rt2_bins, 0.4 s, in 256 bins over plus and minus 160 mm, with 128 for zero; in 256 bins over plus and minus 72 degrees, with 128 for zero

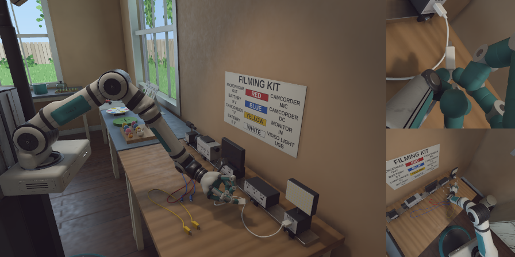R 782 -148 97, 70 -64 -32, -71 -68 -20, 20, tips 0 22 113, 26 -8 108, 7 6 143, 15 -17 84, -7 -5 142. Base. Camera 584 -864 649, 6 94 -34, 100 -7 -2

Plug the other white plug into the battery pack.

0 141 140 125 88 146 155 220 128 128 128 128 128 128 128 128 128 128 128 128 128 128 128 128 128 128
